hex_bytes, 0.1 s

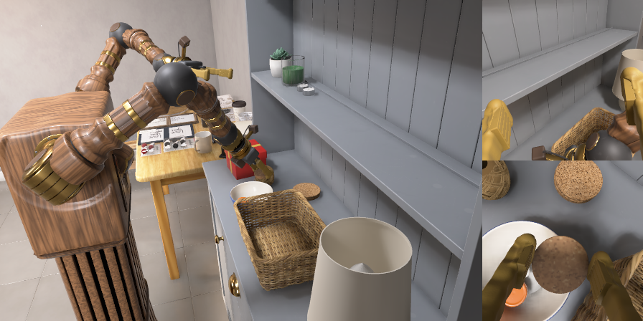R 23 572 1067, 48 80 36, 61 0 -80, 50. L -87 255 1077, 84 7 -54, -52 -21 -83, 100. Camera 736, -3 45 89, 100 8 0

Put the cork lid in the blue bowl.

7B97928B78207F27ED9A1800800800800800800000
